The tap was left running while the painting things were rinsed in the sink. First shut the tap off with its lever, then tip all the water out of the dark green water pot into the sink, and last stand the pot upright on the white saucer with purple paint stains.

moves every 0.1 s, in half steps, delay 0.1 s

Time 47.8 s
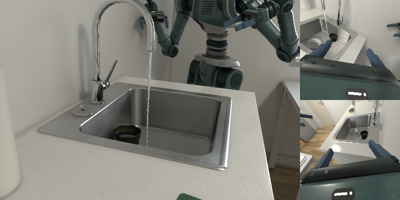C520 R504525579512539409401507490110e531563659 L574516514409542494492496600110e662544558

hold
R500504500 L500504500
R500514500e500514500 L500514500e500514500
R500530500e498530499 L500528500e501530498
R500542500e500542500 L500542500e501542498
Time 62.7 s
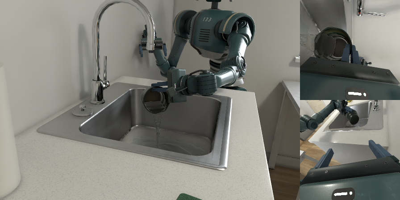C520 R504559579512539409401507490110e531598659 L502568478426525562492404528006e582556507

L504434472534484512500
L504434470532484511500
L506430466532484513500
L506430464532484513500
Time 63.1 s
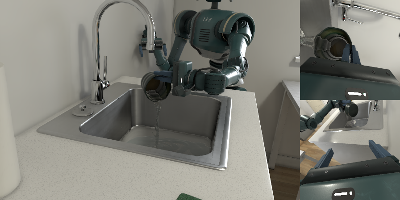C520 R504559579512539409401507490110e531598659 L503555472418504557498400503006e584556506

L506434464529486515500
L506440466525488514500e493498502
L503454474518490509500e491498502
L501472484513494506500e496498501
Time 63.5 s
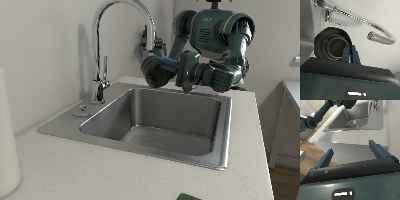C520 R504559579512539409401507490110e531598659 L504541464413485547508402484006e584555506

L500486494
hold
hold
hold
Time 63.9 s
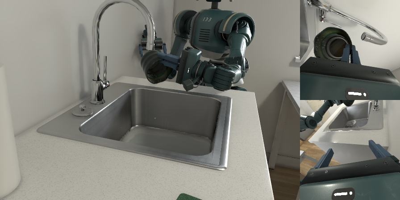C520 R504559579512539409401507490110e531598659 L504539463413482545510403480006e584555506

hold
hold
L501506498495500496500
L502512499488500492500
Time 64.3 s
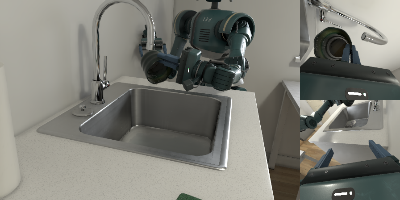C520 R504559579512539409401507490110e531598659 L504539463413482545510402480006e584555506

L503518497479498488500
L504524495471498485500
L505528491468498482500
L505532491468500482500
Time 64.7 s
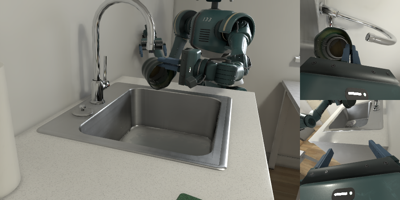C520 R504559579512539409401507490110e531598659 L505543462411498546501400497006e585553505

L505534489466500480500
L505536489466498480500
L506534485466498480500
L504538485466498480500
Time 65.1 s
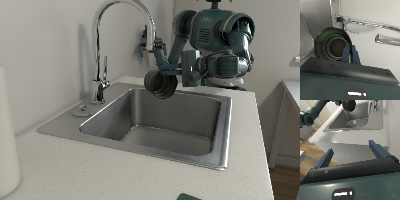C520 R504559579512539409401507490110e531598659 L506550460412522543486403522006e587549503

L505538483466498482500
L506540481466498482500
L506540479468498480500
L504540478468498480500
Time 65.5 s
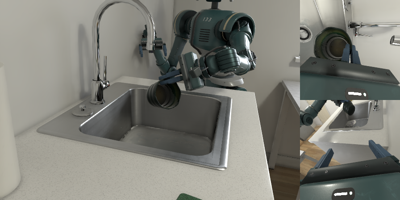C520 R504559579512539409401507490110e531598659 L507559456416544534473414544005e589548502

L505540474466498480500
L508542473466498480500
L508542473466498480500
L508546473467498478500
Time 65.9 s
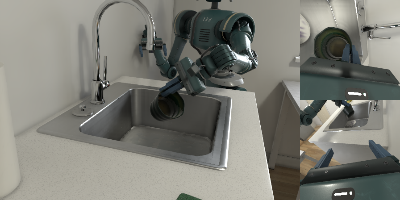C520 R504559579512539409401507490110e531598659 L508567451424562520461432562005e590548502

L508546471467498478500
L509544467468498480500
L510544465468498480500
L510544465467498478500
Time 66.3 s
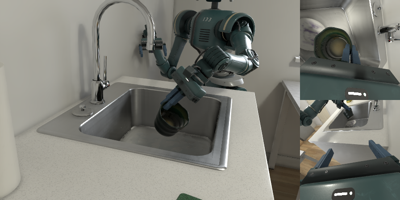C520 R504559579512539409401507490110e531598659 L510577444434575502451455575005e591548502

L510544465467498478500
L511546463466498480500e494514505
L512546464468498480500
L512544464469498479500
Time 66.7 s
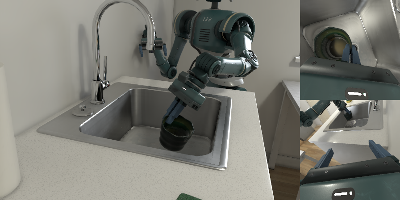C520 R504559579512539409401507490110e531598659 L512587437447583482446483582005e591550502

L512540466471498479500
L511536470474500482500
L509526476481500488500
L506516485488498492500
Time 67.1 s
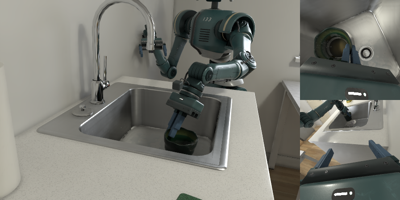C520 R504559579512539409401507490110e531598659 L514595430459584465444507583005e589552503

L504508493493498496500
L501504498497500497500
L501500498
hold
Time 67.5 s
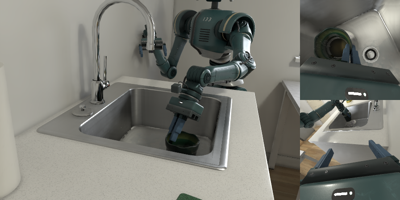C520 R504559579512539409401507490110e531598659 L515597428461584461444512582005e589552504

hold
L488518499
L478536498
L475550499
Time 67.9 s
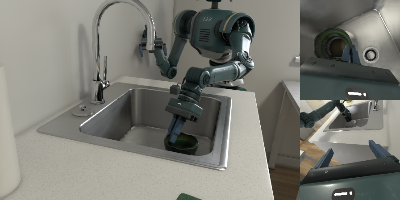C520 R504559579511539409401507490110e531598659 L513599428461584461444512582005e588552504

L482550499
L490544499
L496534499
L500526500
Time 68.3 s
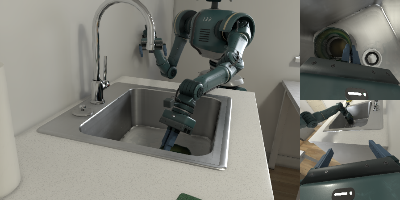C520 R504559579512539409401507490110e531598659 L510609428461584461444512582005e579553507

L500518500
hold
hold
hold
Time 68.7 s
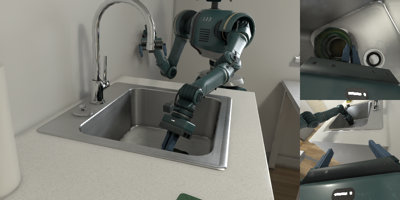C520 R504559579511539409401507490110e531598659 L510612428461583461444512582006e576553508

L499502502500500500530
hold
hold
hold
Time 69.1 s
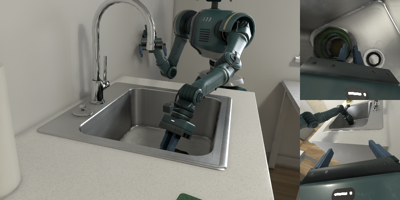C520 R504559579512539409401507490110e531598659 L510612428461583461444512582023e577553508

hold
hold
L500496500
L503480503
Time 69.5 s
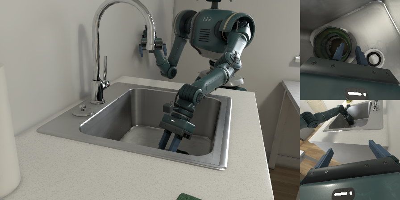C520 R504559579512539409401507490110e531598659 L510612428461583461444512582036e577553508

L510460507
L516436515
L517418521500500500540
L516406525500500500540
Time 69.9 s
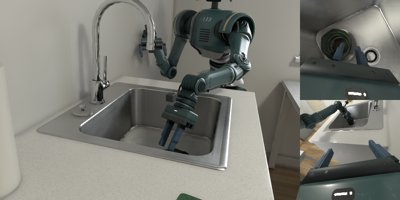C520 R504559579512539409401507490110e531598659 L512602430461583461444513582036e585554505

L515402527502500501540
L514402529e537482488
L514404529
L511412526
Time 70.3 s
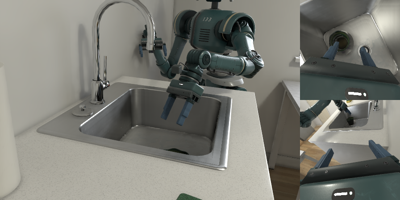C520 R504559579512539409401507490110e531598659 L516582436461583461444512582071e596551502

R500500500 L508426521
L506450514
L504468507
L501484504
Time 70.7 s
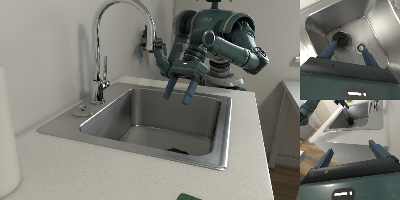C520 R504559579512539409401507490110e531598659 L517568440461584461444512582080e599547500

hold
hold
hold
hold
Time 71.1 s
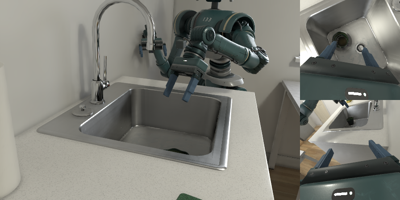C520 R504559579512539409401507490110e531598659 L517567441461584461444512582080e599546500

hold
hold
hold
hold
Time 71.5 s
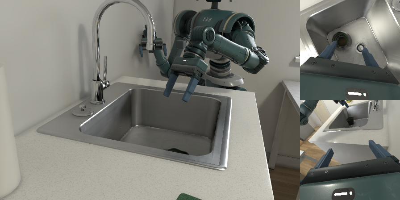C520 R504559579512539409401507490110e531598659 L517567441461584461444512582080e599546500

hold
hold
hold
hold
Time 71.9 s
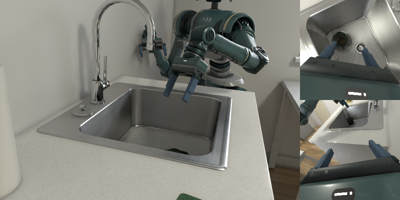C520 R504559579512539409401507490110e531598659 L517567441461584461444512582080e599546500

hold
hold
hold
hold
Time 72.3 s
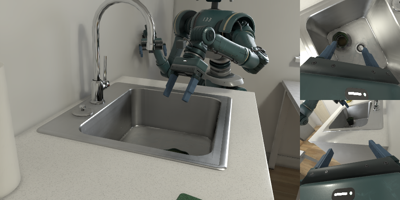C520 R504559579512539409401507490110e531598659 L517567441461584461444512582080e599546500

done
